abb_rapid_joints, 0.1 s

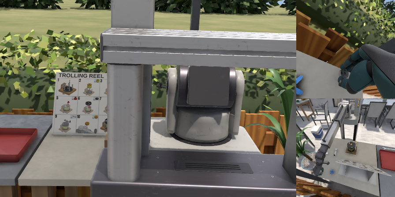R joints -1 78 296 -11 -42 18, 921 12 57, 0 0 -100, 98 -19 0, 18, tips 15 31 121, 23 63 123, 6 65 123, -8 28 65, -17 31 57. Torso joints 697. Base. Camera -765 124 621, 96 2 -29, 3 -100 3
MoveAbsJ [-1.3,78.1,295.5,-11.0,-42.1,18.0], vmax, fine, tool0;
g_MoveTo 17.8;
Set_thumb [14.6,31.0,121.4];
Set_index [23.2,62.6,122.8];
Set_middle [6.4,65.1,122.7];
Set_ring [-8.2,28.1,65.2];
Set_little [-17.0,31.0,56.8];
Set_torso [697.0];
Set_base [0.0,0.0,0.0];

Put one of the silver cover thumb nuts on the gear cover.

MoveAbsJ [-1.3,78.1,294.6,-10.9,-42.1,17.9], vmax, fine, tool0;
g_MoveTo 3.0;
Set_thumb [15.1,41.0,118.4];
Set_index [22.5,57.8,121.7];
Set_middle [6.3,59.3,120.8];
Set_ring [-8.3,28.0,63.9];
Set_little [-16.5,31.2,57.3];
Set_base [0.0,-4.5,0.0];
